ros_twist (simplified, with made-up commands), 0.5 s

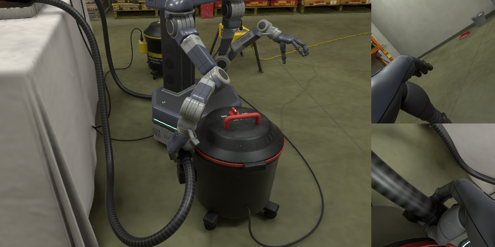R 379 -534 307, 10 47 -88, -66 -63 -41, 26, tips 14 22 123, 25 61 125, 7 65 126, -10 44 57, -22 42 51. L 436 232 499, 54 -13 -83, -82 14 -56, 96, tips 15 12 123, 21 -106 124, 4 -106 125, -13 -107 122, -28 -104 102. Camera 964 -1218 1015, -55 65 -52, 77 64 -1

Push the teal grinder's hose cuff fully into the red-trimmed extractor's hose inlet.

right_twist: {linear: {x: 0.004, y: 0.002, z: -0.028}, angular: {x: -0.09, y: 0.06, z: -0.06}}
right_gripper: {position: 0.011}
right_thumb: {thumb_x: 0.003, thumb_y: 0.000, thumb_z: 0.000}
right_index: {index_x: 0.000, index_y: 0.000, index_z: 0.000}
right_middle: {middle_x: 0.000, middle_y: 0.000, middle_z: 0.000}
right_ring: {ring_x: 0.000, ring_y: 0.000, ring_z: 0.000}
right_little: {little_x: 0.000, little_y: 0.000, little_z: 0.000}
left_twist: {linear: {x: 0.000, y: 0.000, z: 0.000}, angular: {x: 0.00, y: 0.00, z: 0.00}}
left_gripper: {position: 0.096}
left_thumb: {thumb_x: 0.000, thumb_y: 0.000, thumb_z: 0.000}
left_index: {index_x: 0.000, index_y: 0.000, index_z: 0.000}
left_middle: {middle_x: 0.000, middle_y: 0.000, middle_z: 0.000}
left_ring: {ring_x: 0.000, ring_y: 0.000, ring_z: 0.000}
left_little: {little_x: 0.000, little_y: 0.000, little_z: 0.000}
